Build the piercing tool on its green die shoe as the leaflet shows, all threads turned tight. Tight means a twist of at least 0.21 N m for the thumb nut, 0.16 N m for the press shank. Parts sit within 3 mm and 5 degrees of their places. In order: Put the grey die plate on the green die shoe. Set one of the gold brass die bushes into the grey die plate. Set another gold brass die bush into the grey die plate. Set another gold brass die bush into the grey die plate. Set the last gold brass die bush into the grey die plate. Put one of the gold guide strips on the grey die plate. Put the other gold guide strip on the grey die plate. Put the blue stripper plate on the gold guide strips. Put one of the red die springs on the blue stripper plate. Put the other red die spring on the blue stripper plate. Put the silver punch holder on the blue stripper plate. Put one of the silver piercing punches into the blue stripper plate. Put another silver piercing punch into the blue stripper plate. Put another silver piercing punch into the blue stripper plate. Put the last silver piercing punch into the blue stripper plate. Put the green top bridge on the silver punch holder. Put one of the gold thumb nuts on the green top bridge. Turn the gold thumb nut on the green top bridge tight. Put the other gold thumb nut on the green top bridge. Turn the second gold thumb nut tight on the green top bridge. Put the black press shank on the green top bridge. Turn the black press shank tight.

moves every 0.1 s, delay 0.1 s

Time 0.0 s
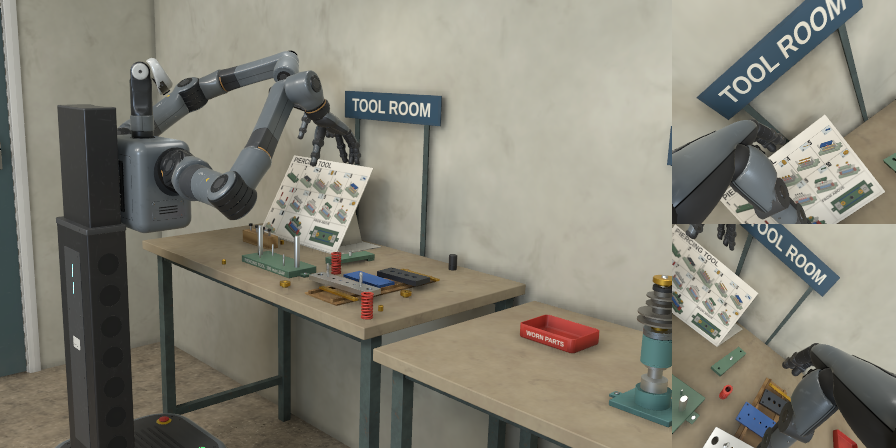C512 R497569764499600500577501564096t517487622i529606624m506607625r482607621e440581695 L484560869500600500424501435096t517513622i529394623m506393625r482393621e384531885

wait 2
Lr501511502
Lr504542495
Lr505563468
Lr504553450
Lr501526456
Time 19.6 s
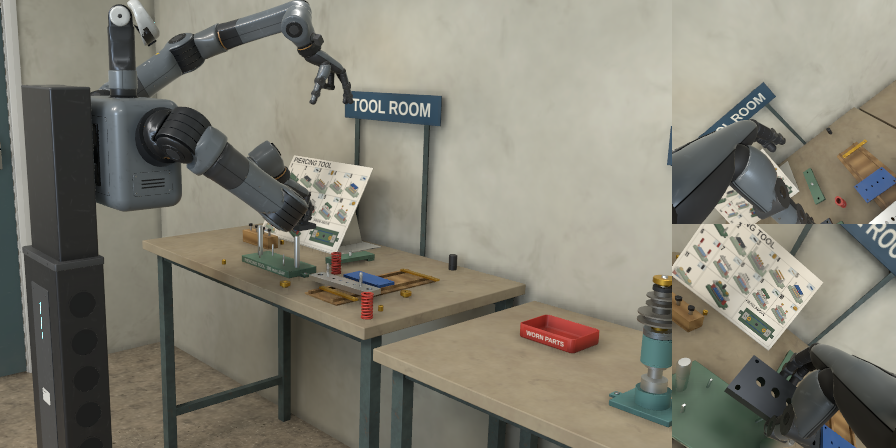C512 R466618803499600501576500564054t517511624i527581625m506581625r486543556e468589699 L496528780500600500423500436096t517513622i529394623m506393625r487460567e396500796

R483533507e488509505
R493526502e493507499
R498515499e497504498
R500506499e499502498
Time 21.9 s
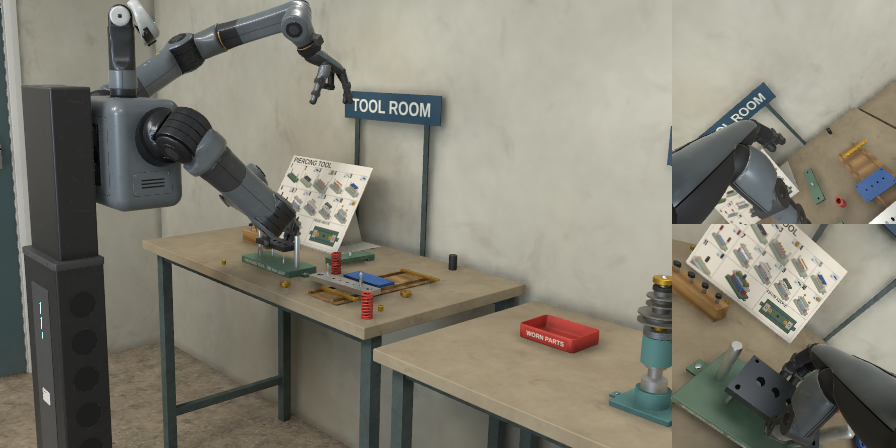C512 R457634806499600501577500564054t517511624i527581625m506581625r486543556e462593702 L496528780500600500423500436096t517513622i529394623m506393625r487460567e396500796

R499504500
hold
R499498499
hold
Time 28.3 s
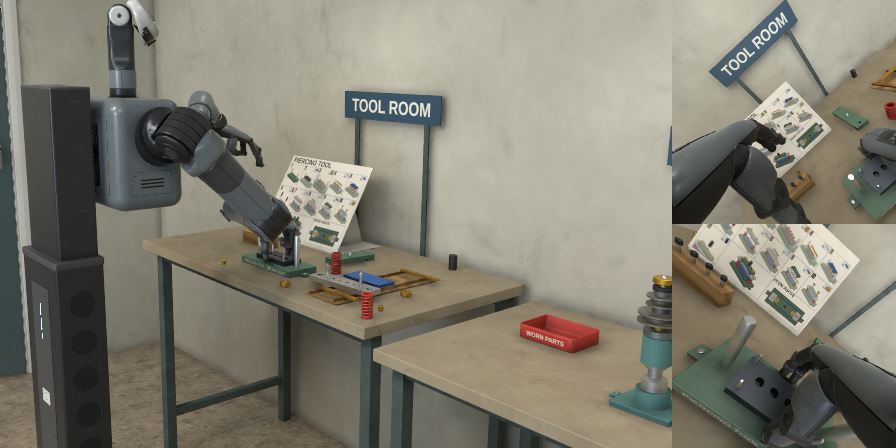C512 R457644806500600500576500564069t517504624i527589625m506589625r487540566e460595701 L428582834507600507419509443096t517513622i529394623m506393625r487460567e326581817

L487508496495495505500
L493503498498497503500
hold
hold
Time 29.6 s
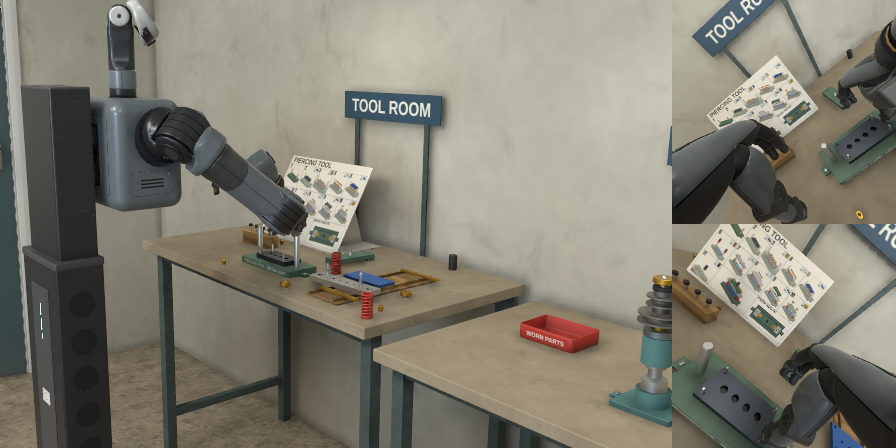C512 R466621799500600501572500570069t517504624i527589625m506589625r487540566e470590694 L420600826502600501423502437064t517494624i527414625m506413625r487460567e315586809

R535480468500491500500e519487461 L491548480501500499500t500490500i499512500m500512500
R535479468500491500500e517484461 L492549483t500491500i499512500m500512500
R535479467500491500500e513484462 L495549487500500499500t500491500i499508500m500512500
R535479468500491500500e510483463 L496546491t500491500i499506500m500505500
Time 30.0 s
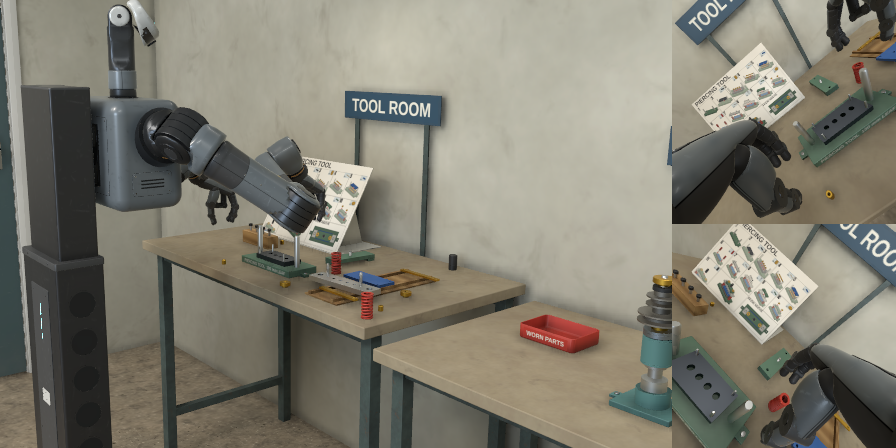C512 R481611785500600500562500579069t517504624i527589625m506589625r487540566e478585677 L417621817503600503423504437037t517481624i526429625m506427625r487460567e307591799

R535480468499492500500 L498536495500500499500t500498500i500501500m500501500
R535479468499492500500 L499524498t500491498i499507498m500505498r500500498
R535480467500491500500 L500513500t500498500i500502500m500502500r500500499
R534480468500491500500 L500505500t500494499i500503499m500503499
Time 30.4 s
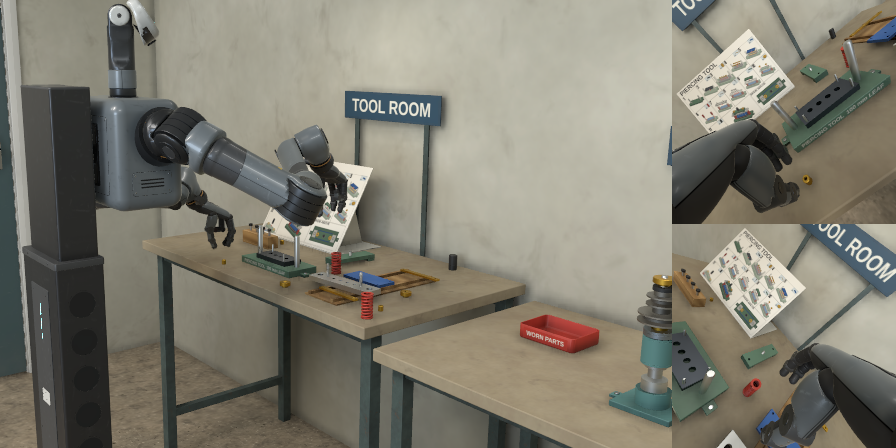C512 R496603770500600500551500586069t517504624i527589625m506589625r487540566e481577661 L416637815504600503423505437024t517474624i525435625m506434624r487460567e304594792

R533485469500492500500 Lt501483495i499508498m500507497r500500498
R530491472500493500500 Lt500498500i500501500m500501500r500500501
R520503482500495500500 Lt500504501i500497501m500498501
R509512493
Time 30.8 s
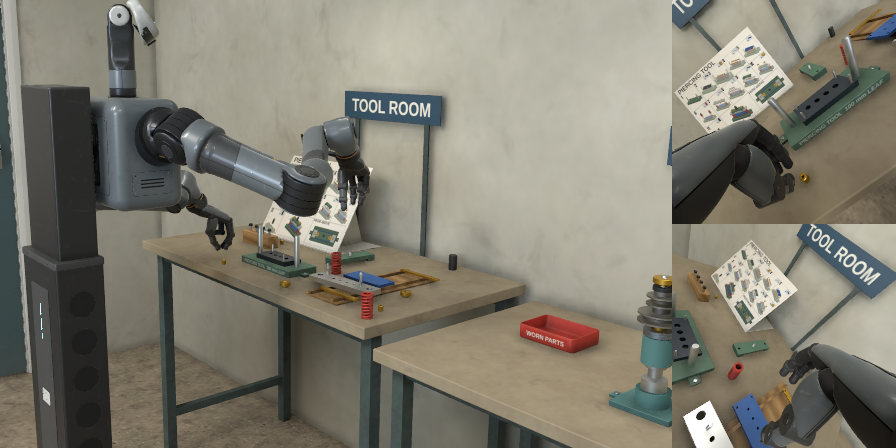C512 R511596757500600501539499592069t517504624i527589625m506589625r487540566e481570649 L416639815504600503423505437004t518462621i525442623m506440622r487460565e304594792

R502512499
R500506500499500500500
hold
L500500500
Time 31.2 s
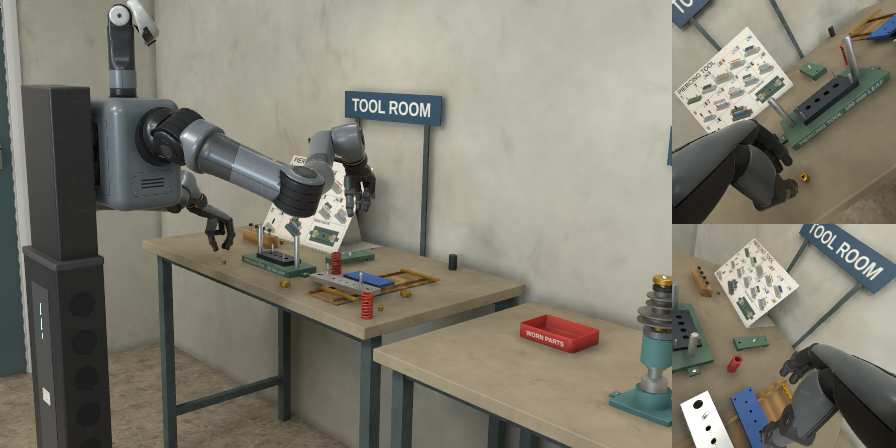C512 R513600755500600500538500593069t517504624i527589625m506589625r487540566e480570647 L416639815504600503423505437019t517471623i525436625m506436624r487460567e304594792

R500501500
hold
R500500500
hold
hold
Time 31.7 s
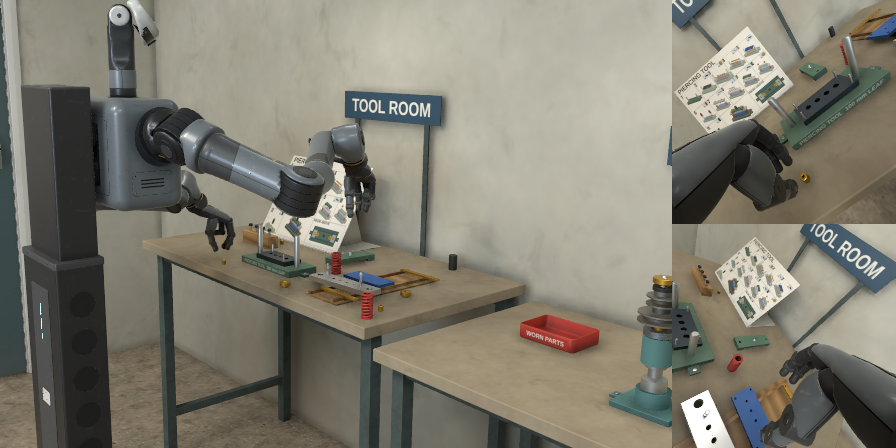C512 R513600755500600500538500593069t517504624i527589625m506589625r487540566e481570648 L416639815504600503423505437019t517471623i525436625m506436624r487460567e304594792

R500499500
hold
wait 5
L503509497501499500500
L507517494
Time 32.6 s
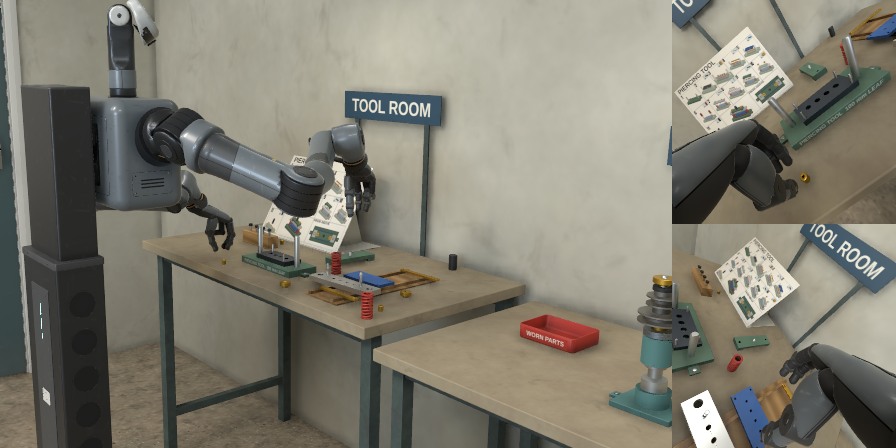C512 R513600755500600500538500593069t517504624i527589625m506589625r487540566e481570648 L416639815504600503423505437019t517471623i525436625m506436624r487460567e304594792

L506519495
L503516497t500498500i500502500m500502500
L501511499t500496500i500505500m500504500
L500506500
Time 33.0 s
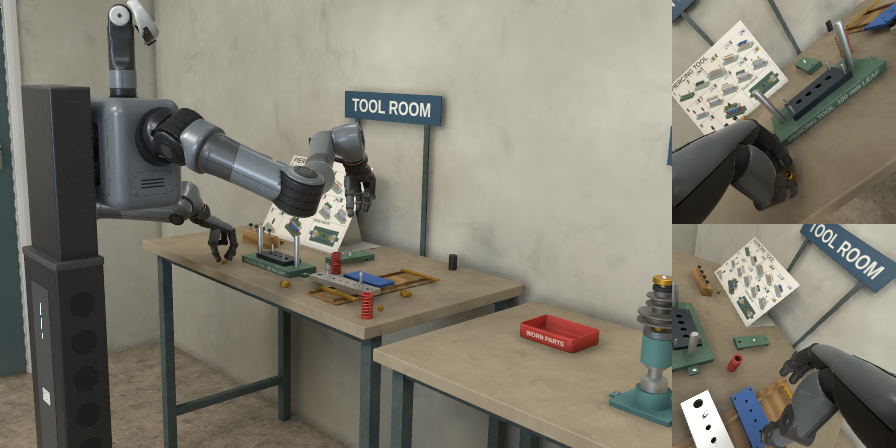C512 R513600755500600500538500593069t517504624i527589625m506589625r487540566e481570648 L418647813504600504423506436017t517470623i525437625m506437624r487460567e306598789

L500503500t500496500i500505500m500504500
Lt500496500i500505500m500504500
Li500505500m500504500
Lt500496500i500505500m500504500
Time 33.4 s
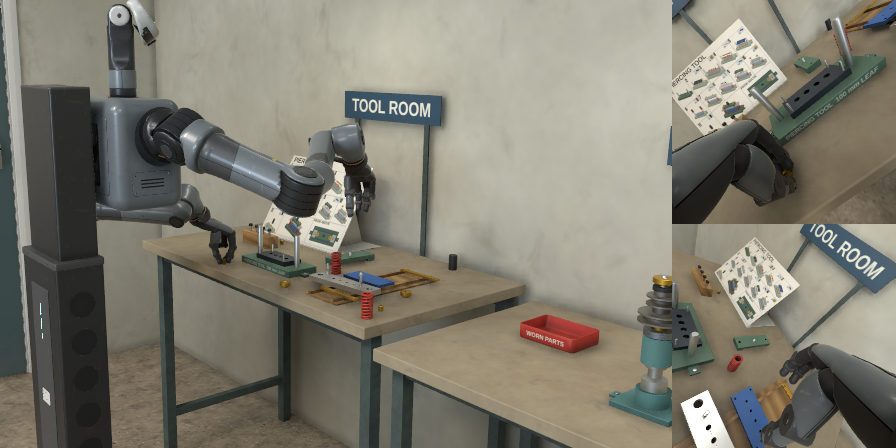C512 R513600755500600500538500593069t517504624i527589625m506589625r487540566e481570648 L418648813504600504423506436007t517466623i524443625m506442624r487460567e307599789

Lt500501500i500501500m500504500
Lt500497499i500502499m500500499
Lt500493498i500504499m500501499r500500498
Li500503499r500500497
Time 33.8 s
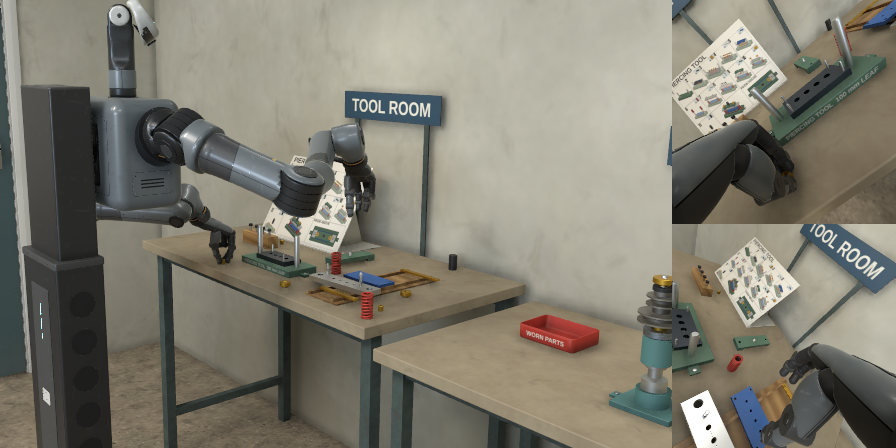C512 R513600755500600500538500593069t517504624i527589625m506589625r487540566e481570648 L418648813504600504423506436006t517466624i524445625m506443624r487460567e307599789

hold
L500498500t501495499i500504499m500503499r500500497
L500494500r500500497
L501484500r500500497e500495508
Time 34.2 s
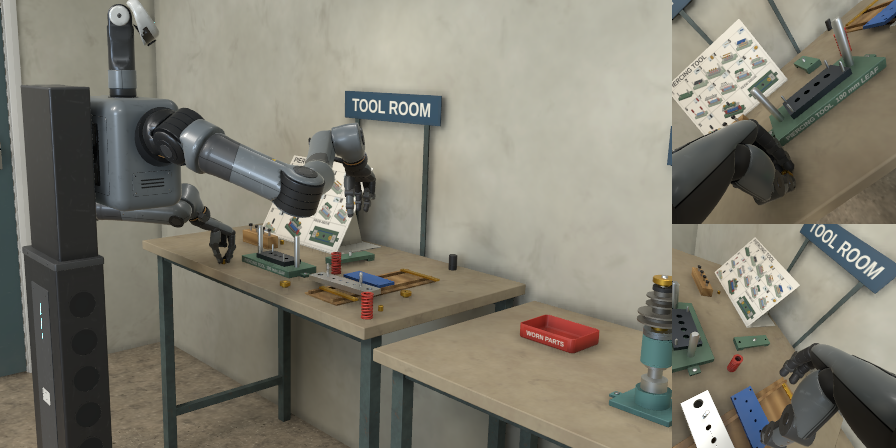C512 R513600755500600500538500593069t517504624i527589625m506589625r487540566e481570648 L418647813504600504423506436004t517465623i524445625m506443624r487460563e307599789

L502474500t501494498i500504498r500500497
L508463500500501500500r500499498
L516456501t501493498r500499498
L527458501500502500500
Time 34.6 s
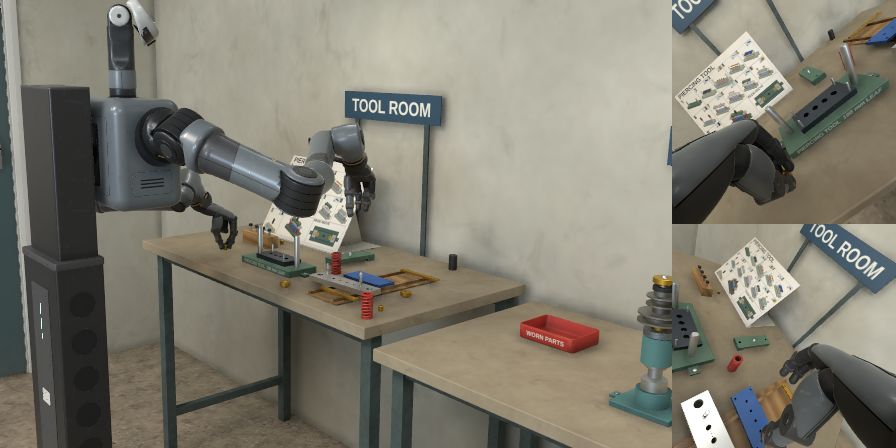C512 R513600755500600500538500593069t517504624i527589625m506589625r487540566e481570648 L420634813505600504423506437004t517465623i524445625m506443624r487459560e308597793

L536464501500503501500r500499498
L543472501500504501500
L547480501500504500500r500499499
L546496501500504500500
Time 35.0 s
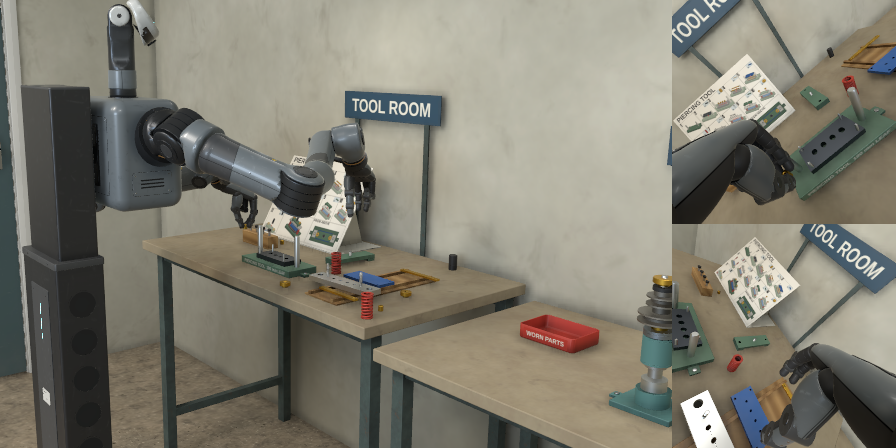C512 R513600755500600500538500593069t517504624i527589625m506589625r487540566e481570648 L437620813504600504420505440004t517465623i524445625m506443624r487458558e325599802

L542513501500504500500t501492498m500503499r500499499
L529530501e519504499
L514540501500501499500
L503536500t501493498
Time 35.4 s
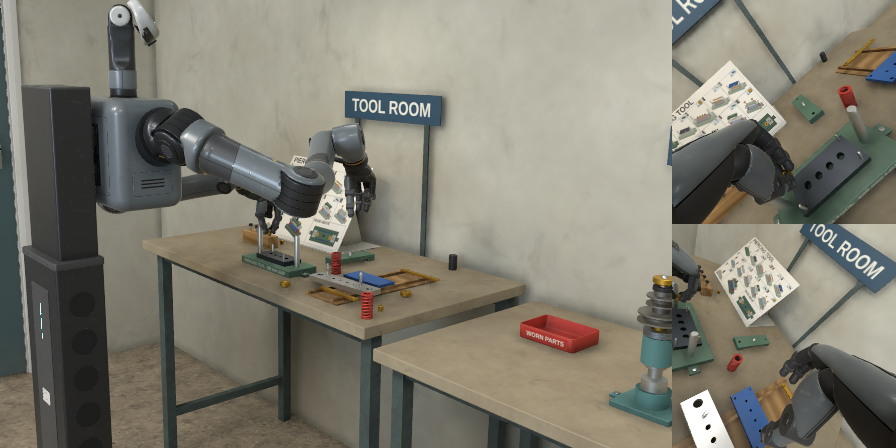C512 R513600755500600500538500593069t517504624i527589625m506589625r487540566e481570648 L453628814503600504417505444004t517464623i524445625m506443624r486457557e342600805

L499525500
L499513500
L499506500
hold
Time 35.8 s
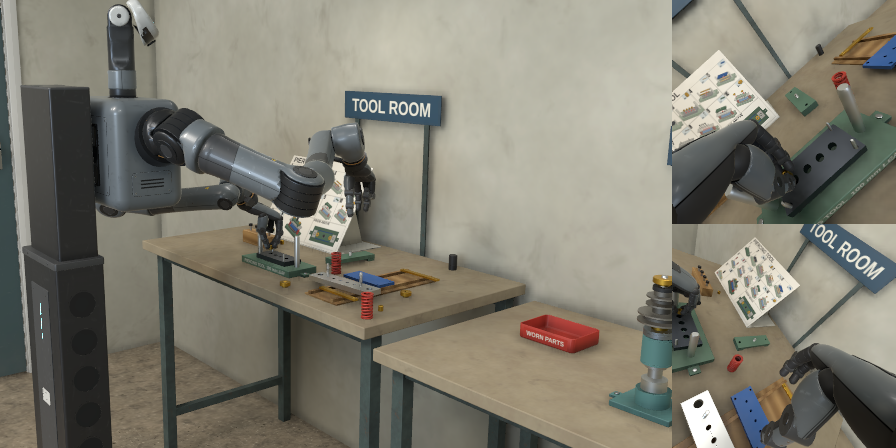C512 R513600755500600500538500593069t517504624i527589625m506589625r487540566e481570648 L453637814504600504417505444004t517464623i524445625m506443625r486457557e341602802

hold
hold
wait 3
L501503499
L501506499
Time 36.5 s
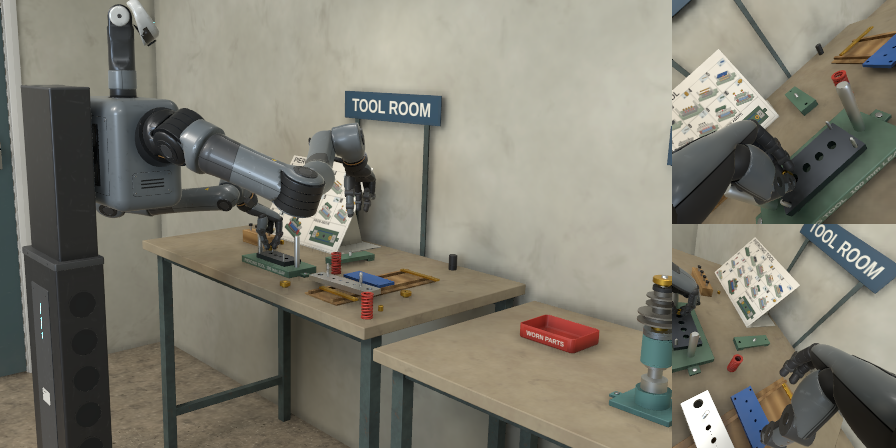C512 R513600755500600500538500593069t517504624i527589625m506589625r487540566e481570648 L453637814504600504417506444004t517464623i524445625m506443625r486457557e340602802

L500507499
L500505499
L500503500
L500501500
